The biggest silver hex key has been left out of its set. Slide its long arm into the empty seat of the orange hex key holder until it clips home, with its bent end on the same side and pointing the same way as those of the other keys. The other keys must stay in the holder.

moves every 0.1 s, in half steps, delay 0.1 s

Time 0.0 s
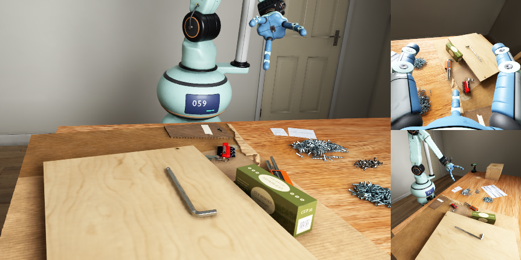C519 R558519503489536407410536525142t500418647i571541647m429541647e524426592

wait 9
R498502499501502498500t500501500i499500500m501500500
R489508488501508493500t500512500i490494500m510494500
R480516475502518486500
R472524462505526478500t500510499i491495499m509495499
R464528456507532474500t500507499i491495499m509495499
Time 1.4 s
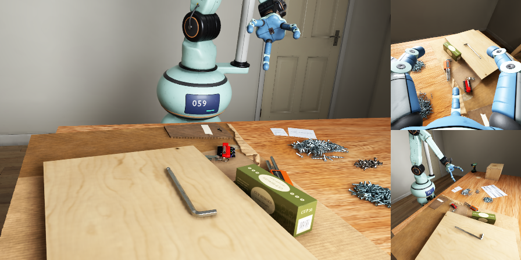C519 R554522498481540410418544537123t500430647i560535647m440535647e526427588

R458532451506536471500t500506500i490495500m510495500
R457534449508536470500t500505500i490494500m510494500
R457534449508536470500t500506500i489494500m511494500
R458534451508538470500t500507500i490494500m510494500
R457534449508538470500t500508500i490494500m510494500
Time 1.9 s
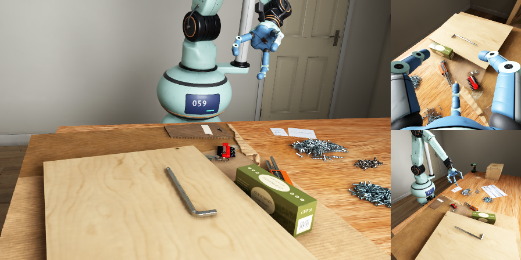C519 R541532485465554424451559564093t500440646i545526647m455526647e529432578

R457534449506536471500t500509500i490494495m510494495
R457532449506538471500t500509500i490494492m510494492
R457532449508538470500t500509500i488493487m512493487
R455534448506538468500t500511495i491495490m509495490
R455534448505536470500t500512492i497498494m503498494
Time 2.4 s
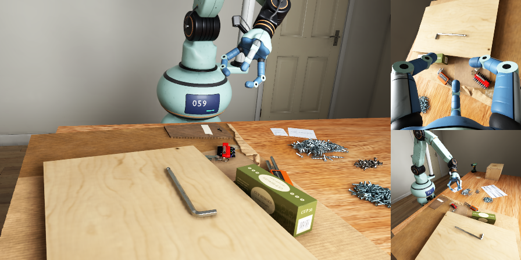C519 R529542471458570442496562578057t500455645i528516634m472516634e528439565

R455532448505536470500t500512489i498499498m502499498
R455532448508536470500t500511493i497498499m503498499
R454532450508536470500t500511499i489493495m511493495
R454534447506538468500t500499501i500500501m500500501
R455534448505538470500t500498496i503502501m497502501
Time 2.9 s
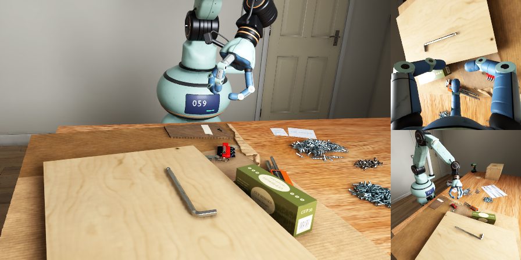C519 R516552456464585462541551575035t500471637i521512630m479512630e522449550

R455534448505538470500t500499495
R455534448506536468500t500501497
R455534448506536468500
R454536447505536470500
R454534447505536470500
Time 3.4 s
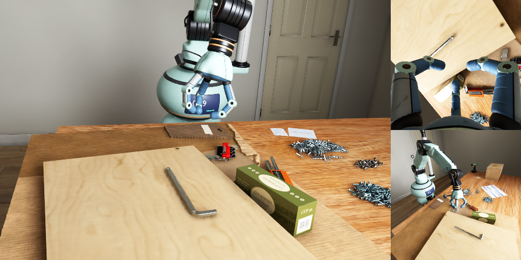C519 R504562442480596478577529556044t500470633i526515632m474515632e513467535

R457532452506534471500
R461528456505530473500
R468524464503524479500
R477518475502518483500
R488508487501510490500
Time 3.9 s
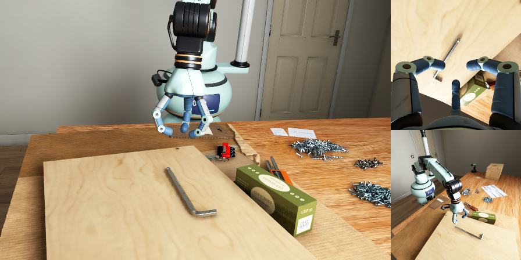C519 R495569432498599486594507535044t500470633i526515632m474515632e502490525

hold
hold
hold
R500522494498500499500t500503500i497498500m503498500
R498546490
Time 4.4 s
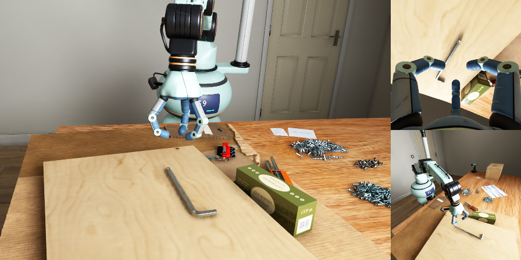C519 R495571431500599486594505533043t500470633i526515632m474515632e501493525

R496564489497500497500i499500500m501500500
R496570489497502495500t500504498i496498498m504498498
R496570489t500499500i500499500m501500500
R497564492497500497500t500502499i496497499m504497499
R498550496t500505498i493496497m507496497
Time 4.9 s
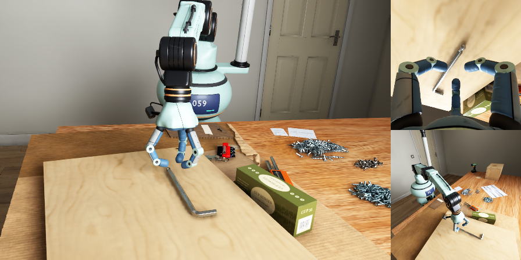C519 R494589428503599484595503532036t500473632i522512632m478513632e500508522

R498534499498500499500t500500501i501501501m499500501
R498518499
hold
R500504500
Ri505502503
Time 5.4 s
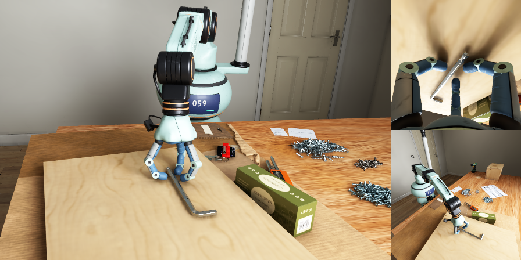C519 R494593428503599484595502532034t500473633i520512630m477513633e499511522

Ri505503503
R500508500i506503504
R502514501
R500500500i507504505
hold
Ri507504505
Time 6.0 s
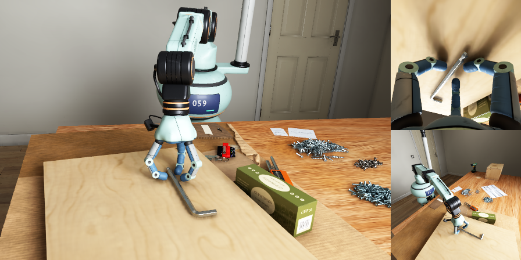C519 R494593427503599484595502532036t500473633i522513632m477513633e499512522

Ri506504504
hold
Ri506504503
Rt500505500i499499502m504498500
Ri496498501
R502504501t500505500i496497500m504498500
Rt500504500i495497500m504498500
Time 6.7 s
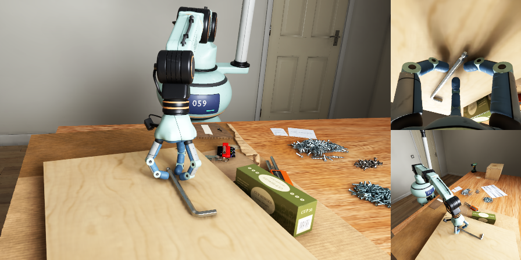C519 R494593428503599484595502532028t500478633i520511633m481511633e499511522

Ri495497500m504498500
Rt500503500i496498500m504497500
R500500500t500504500i496498500m504497500
Rt500504500i496498500m504497500
Rt500504499i496498500m505498500
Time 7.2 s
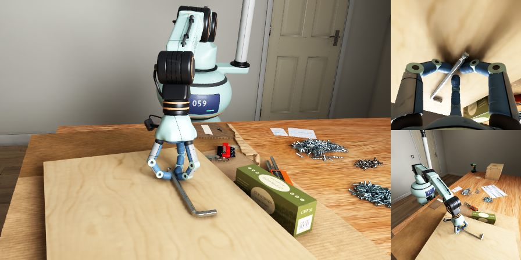C519 R494593428503599484595502532016t500483633i513508632m486507633e499511522

Rt500499499i496497500m505498500
Ri496497500m500500499
R500502500i496497500
Ri495497500m498501500
R498504499t500501500i498498499
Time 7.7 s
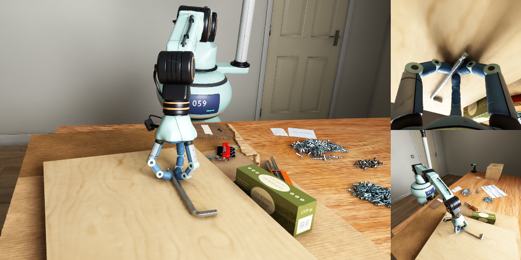C519 R494593428503599484595502532012t500482632i508505633m488507632e499511522

Rt500503499i498498498m503498499
Rt500505497i497497496m506497496
R500502500t500506497i495496495m507496495
hold
Rt500506497i496495496m503496498
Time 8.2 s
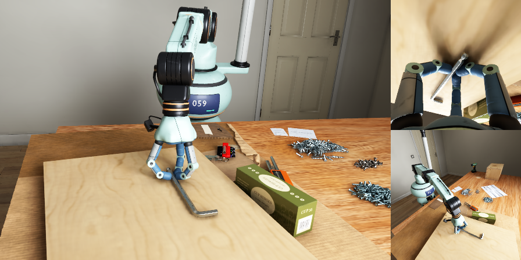C519 R494594428503599484595502532007t500484632i506505631m492506630e499512522

Ri496495497
hold
R500500500
R500490503
R499476504
R496458507504500501500
R495446515507500501500
R493432520507500501500i497494497m502495498
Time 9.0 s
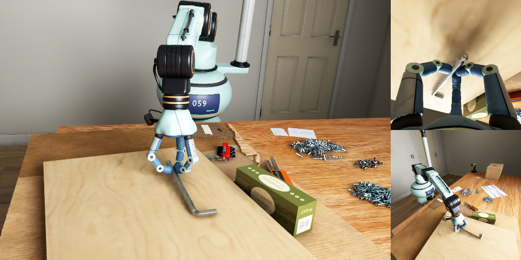C519 R493587429503599486595502532006t500484632i506505632m493506631e499504523

R491422526509500502500m503496497
R492420528510500504500
R492420525510500504500
R493422520509500502500
R496424517507500501500
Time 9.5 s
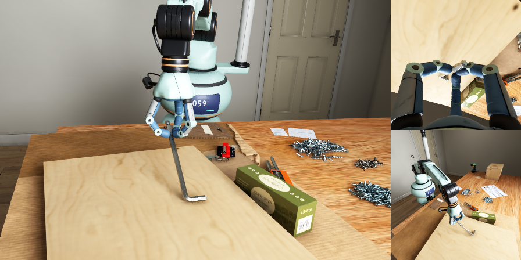C519 R491566436500600493595502532005t500484632i507505633m493503630e499489526

R497432513506498502500i496493494
R496440510505494504500
R498450511506484505500
R497462516508472507500
R497480521509460511500
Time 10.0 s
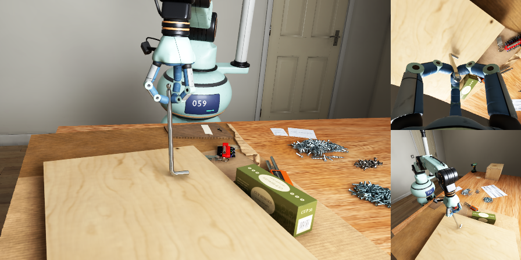C519 R490550440497600499591503541005t500484632i509505633m494502629e500485527

R496490526511450515500
R495496527514446517500
R494500529516442519500
R495500530514440517500
R494500532514442517500
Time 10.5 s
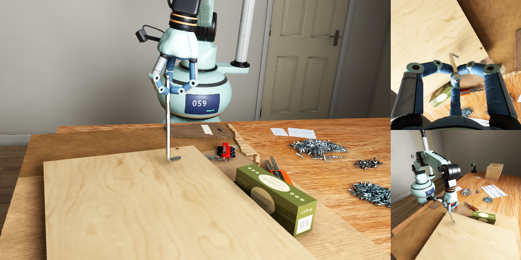C519 R488548447481598505559507580005t500484632i509505633m494502629e505475531

R495500530514444517500
R495500527514448515500t500504498i493493494
R495500524512456513500
R497500521509464511500
R501498511505478507500
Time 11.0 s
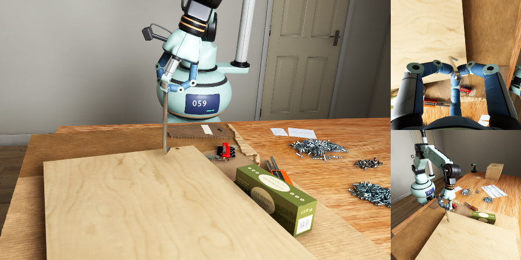C519 R486548454465594504514501599005t500484632i508505633m494502629e509465536

R500498503
hold
hold
R499506502
R500514503
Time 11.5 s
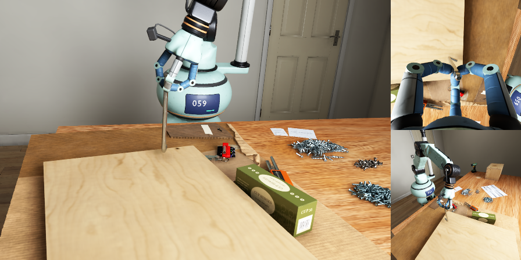C519 R486548455463593503508500600005t500484632i508505633m494502629e509464537

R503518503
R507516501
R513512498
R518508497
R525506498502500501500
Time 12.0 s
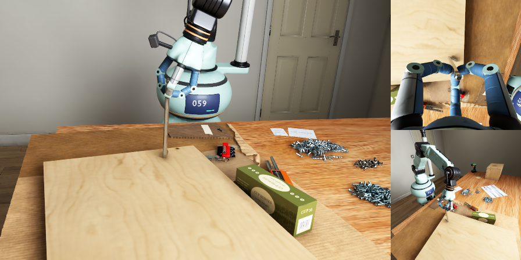C519 R487552455463593503508500600005t500484632i508505633m494502629e510466536

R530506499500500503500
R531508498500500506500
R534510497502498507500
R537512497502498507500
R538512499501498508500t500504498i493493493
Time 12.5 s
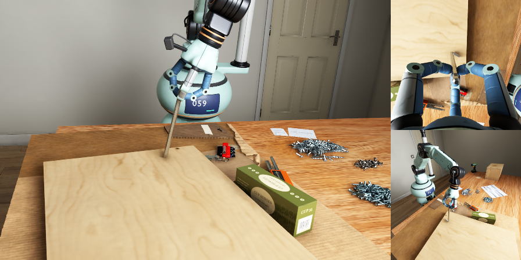C519 R496554455458591503507500600005t500484632i508505633m493502629e516468535

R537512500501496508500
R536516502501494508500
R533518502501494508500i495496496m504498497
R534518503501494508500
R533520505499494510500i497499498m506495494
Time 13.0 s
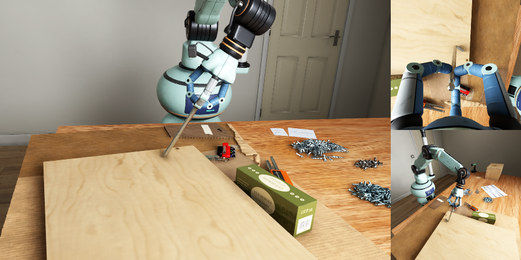C519 R506558455451587502503500600006t500484632i506502630m491505631e523472534

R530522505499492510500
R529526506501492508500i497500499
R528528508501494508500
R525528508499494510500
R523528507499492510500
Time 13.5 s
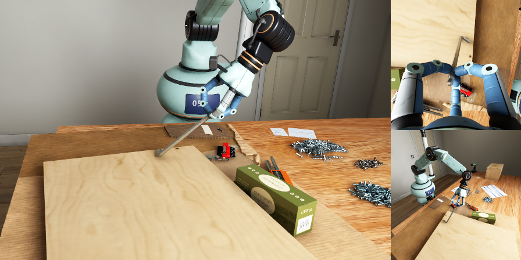C519 R514564457443582498496500600006t500484632i506503631m492505630e529475534

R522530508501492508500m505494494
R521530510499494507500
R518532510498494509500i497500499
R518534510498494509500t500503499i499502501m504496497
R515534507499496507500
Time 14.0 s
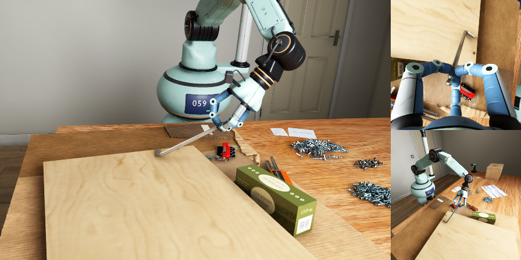C519 R519573459436577493490500599006t500483633i506504631m492505630e535479533

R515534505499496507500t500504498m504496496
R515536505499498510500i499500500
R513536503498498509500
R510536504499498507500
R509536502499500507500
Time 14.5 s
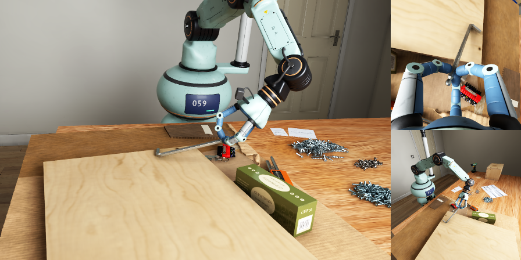C519 R523582460431571490487500599007t500483633i507505632m492505631e540488532

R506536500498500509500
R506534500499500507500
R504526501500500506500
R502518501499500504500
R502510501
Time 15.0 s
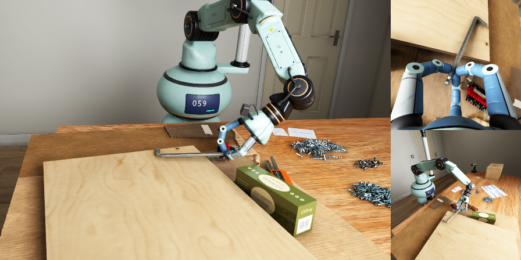C519 R524591461426566490487500599007t500483633i507505632m491505631e542497530

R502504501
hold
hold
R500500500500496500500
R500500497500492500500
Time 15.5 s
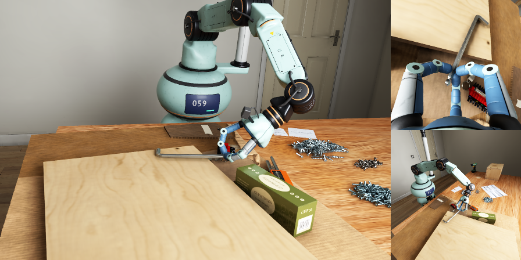C519 R524592461425566489486500599007t500483633i507505632m491505631e543497530

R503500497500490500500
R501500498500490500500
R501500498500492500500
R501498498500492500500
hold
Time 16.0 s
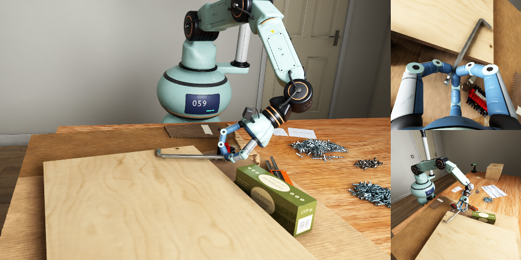C519 R525592460426566483477500597008t500483633i506506632m491505631e543495531

hold
hold
Rt500502499i500499500m503498498
Rt500499500i499500500m501500500
Rt500498500i502501500m498501500
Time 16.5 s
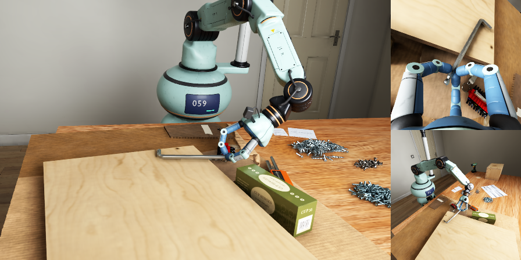C519 R525592460427566483477500597008t500483633i506506632m491505631e543494531

Rt500496500i504502500m496502500
Rt500491500i513507500m489506500
Rt500491500i515508500m488507501
Ri512506500m490506501
Rt500498499
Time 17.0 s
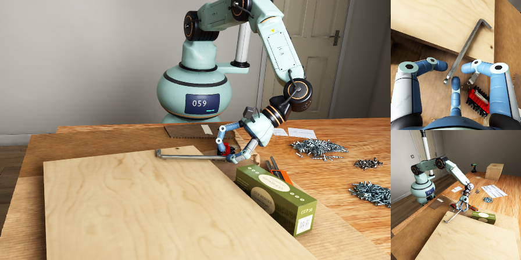C519 R525592460427566482477500597034t500473633i520513632m479512632e543494531

Ri503500500
hold
R502494501
R504484501
R507472501
R507458501
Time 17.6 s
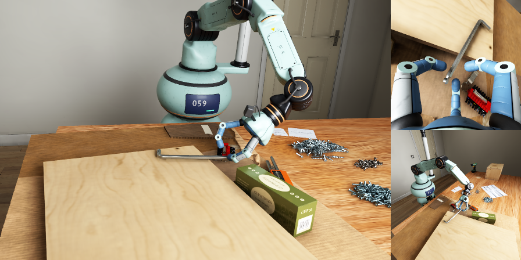C519 R525589460427566482477500597038t500472632i523513632m477513632e543492532

R509448502
R511442502
R511442502
R509446502
R506462502
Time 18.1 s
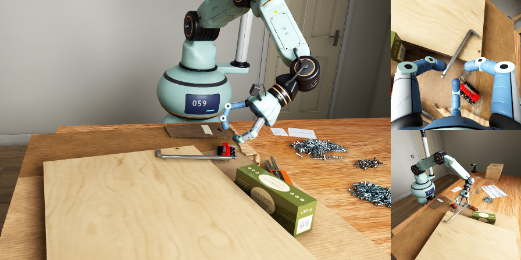C519 R528574461427566482477500597038t500473632i523513632m477513632e543481536

R502484501
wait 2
R500500500
Ri501500501
Rt500494506i506504506m494503506
Rt500479514i521512514m480512514
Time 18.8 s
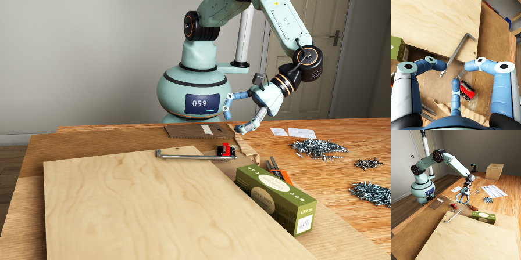C519 R528571461427566483477500597039t500472633i523513633m477514633e543480536

Rt500459515i532519515m468519515
Rt500456507i537521508m463521508
hold
Rt500484498i517510498m483509498
Rt500494499m492505498
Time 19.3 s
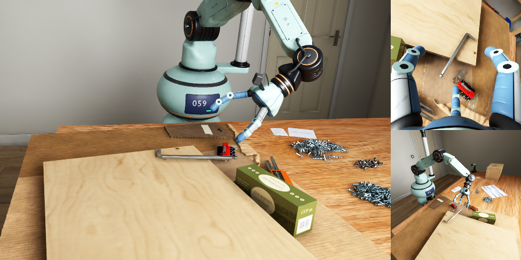C519 R528571461427566483477500597136t500422647i565538648m435537648e543480536

Ri504502499
R501500498498500499500t500505500i495497499m505498499
R510502495494498492500t500515500i489494500m510494500
R519504493485496484500t500513500m510494500
R529506488478496476500t500509499i491495499m510494499
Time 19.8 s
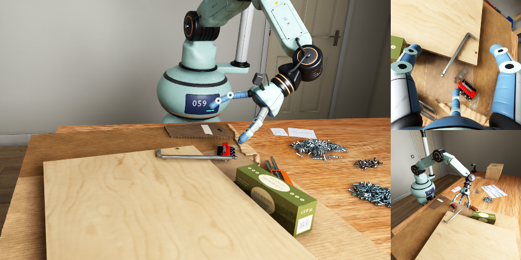C519 R530572460430568479476505597128t500429647i563536647m437536647e542477537

R533506486475496471500t500505499i491495499m509494499
R537506484472494468500t500504500i491494500m510494500
R540508484471494467500t500505500i490494500m511494500
R540508484471494467500t500506500i489494500m511494500
R540506484471494467500t500508500i490494500m511494500
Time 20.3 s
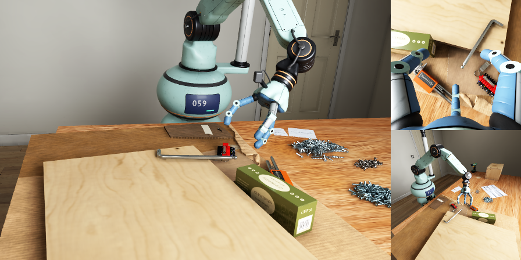C519 R541574456452577458477536591100t500438647i549528647m453527646e540468542

R537506487472494468500t500509500i490494500m509495500
R535508488475494471500t500509500i496497500m504498500
R530508489478496473500t500508500i496498500m504498500
R526506491481496476500t500508500i497498500
R525506492483496480500t500501500i496498500m504498500
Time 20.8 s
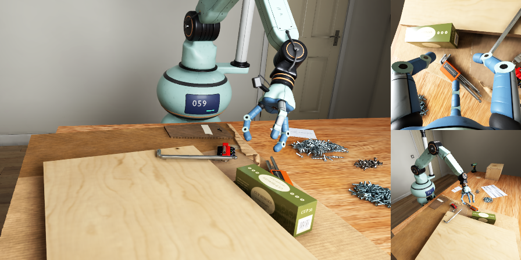C519 R551576452476575438487560579075t500451647i539522647m462522646e539465543

R522508493484496481500t500505499i491495498m508495498
R519506493486496483500t500501500i499499500m501499500
R519506493487498484500t500506499i496498499m504498499
R519506493487498484500t500503500i503502501m496502501
R520504496487496484500
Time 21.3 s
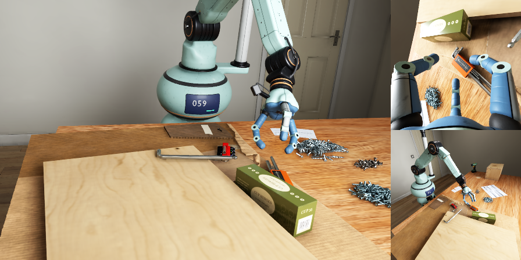C519 R557577450490569428496572570063t500457646i533519646m468519646e539466543

R517504496490496487500
R514504496491498489500
R508502497
hold
R502500501501500498500
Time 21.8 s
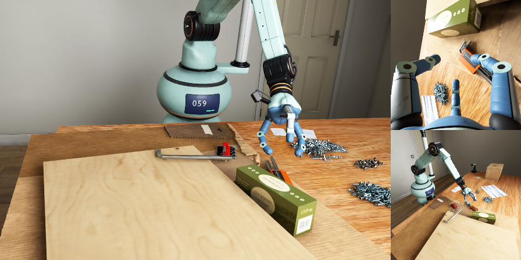C519 R561578449498564423501577564067t500458646i536520647m464521646e540467542

hold
hold
R498514490
R497530482
R496540480
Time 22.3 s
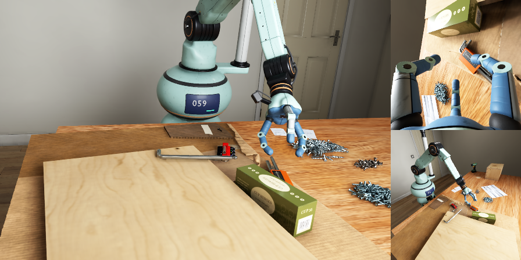C519 R561580448498565424502576565067t500458646i536521647m464521646e540470540

R496542480
R494542482
R496540486
R498532490
R498524496
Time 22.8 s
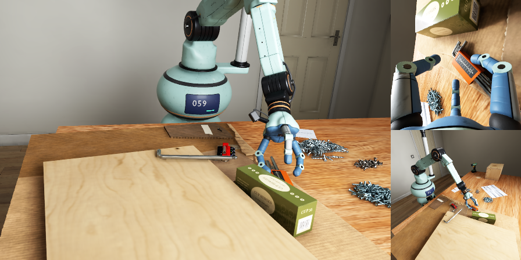C519 R560592443498565424502576565067t500458646i536521647m464521646e540480535

R500514500
hold
hold
hold
R500502500
R500506500
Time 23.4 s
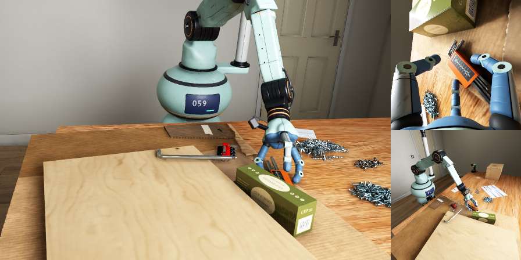C519 R560594443498565424502576565067t500458646i536521647m464521646e540481535

R500510500
R500512500
R500500500i501502500
Rm500503500
Rm500502500
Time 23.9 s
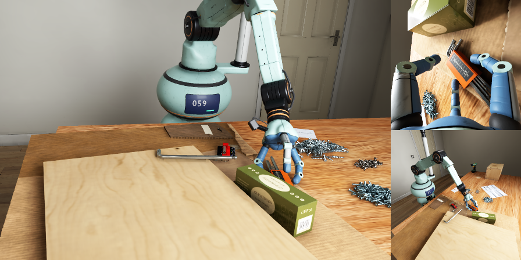C519 R560595443498565424502576565067t500458646i536520646m464520646e541482534

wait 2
Rm499501501
Rt500504501i496499501m504499501
Rt500511500i490495500m510495500
Rt500512500i489495500m511494500
Rt500512500i489494500m511494500
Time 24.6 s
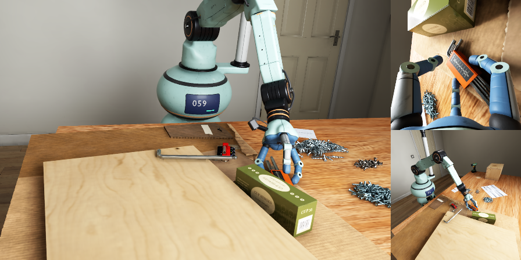C519 R560595443498565424502576565051t500468647i530517647m471517647e541482534

Rt500501500i497498499m503498499
Rt500507497i486492494m514493494
Rt500516492i474486486m526486486
Rt500524488i465481479m535482479
Rt500517491
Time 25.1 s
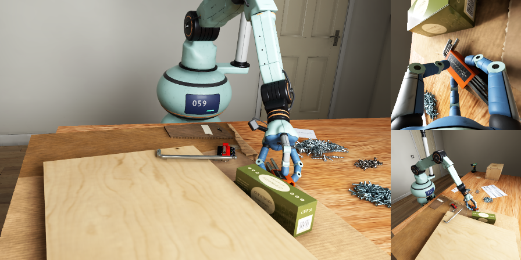C519 R560595443498565424502576565032t500486640i528509645m473508645e541482534

Rt500507496i466488481
Rt500504498
Ri465489481
hold
Rm534490481
